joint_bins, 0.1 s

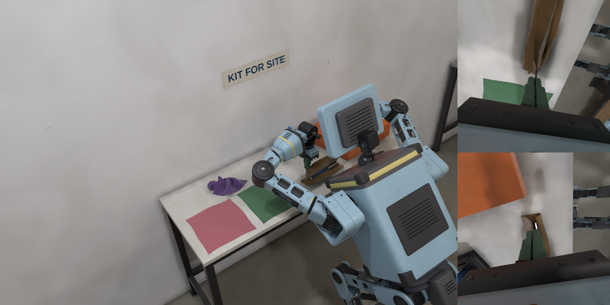R joints 152 33 -84 111 -65 100 -11, 441 -115 113, 0 0 -100, -100 -4 0, 2. L joints 149 30 -80 111 -66 103 -5, 436 104 113, 1 1 -100, -100 -2 -1, 1. Torso joints 217. Base. Camera -668 1016 1213, 75 -34 -56, -49 -86 -13

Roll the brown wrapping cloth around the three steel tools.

128 130 129 138 130 125 135 1 131 130 124 137 131 122 133 0 128 128 128 128
